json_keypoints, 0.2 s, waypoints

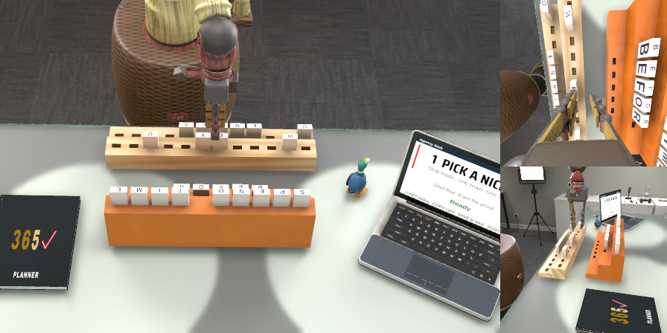R 515 87 154, 0 -1 -100, 100 -6 1, 28. Camera 1821 -1 1590, -63 9 -77, 8 100 4
{"arm": {"points": [514.0, 87.8, 273.5, 490.7, 88.4, 153.4, 538.4, 85.4, 153.6]}}

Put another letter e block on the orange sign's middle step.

{"arm": {"points": [495.7, 98.3, 257.3, 471.7, 99.4, 137.3, 519.4, 96.4, 137.3]}}
